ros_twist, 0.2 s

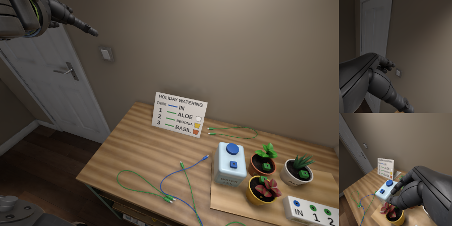R 443 -383 349, -35 78 -52, 92 40 -3, 0, tips 12 30 105, 14 49 105, 5 37 63, -8 34 55, -18 33 50. L 434 331 637, 81 -17 -56, -36 -90 -25, 81, tips 13 10 103, 18 -89 104, 3 -89 105, -11 -90 102, -24 -88 86. Base. Head 19 44. Camera 134 18 730, 67 24 -70, 32 -95 -1

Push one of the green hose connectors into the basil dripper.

right_twist: {linear: {x: -0.005, y: 0.007, z: 0.006}, angular: {x: 0.00, y: 0.00, z: 0.00}}
right_gripper: {position: 0.000}
right_thumb: {thumb_x: 0.000, thumb_y: 0.000, thumb_z: 0.000}
right_index: {index_x: 0.000, index_y: 0.000, index_z: 0.000}
right_middle: {middle_x: 0.000, middle_y: 0.000, middle_z: 0.000}
right_ring: {ring_x: 0.000, ring_y: 0.000, ring_z: 0.000}
right_little: {little_x: 0.000, little_y: 0.000, little_z: 0.000}
left_twist: {linear: {x: -0.007, y: 0.006, z: 0.001}, angular: {x: 0.00, y: 0.00, z: 0.00}}
left_gripper: {position: 0.081}
left_thumb: {thumb_x: 0.000, thumb_y: 0.000, thumb_z: 0.000}
left_index: {index_x: 0.000, index_y: 0.000, index_z: 0.000}
left_middle: {middle_x: 0.000, middle_y: 0.000, middle_z: 0.000}
left_ring: {ring_x: 0.000, ring_y: 0.000, ring_z: 0.000}
left_little: {little_x: 0.000, little_y: 0.000, little_z: 0.000}
cmd_vel: {linear: {x: 0.010, y: -0.023}, angular: {z: -0.11}}
head: {pan: 0.00, tilt: 0.00}
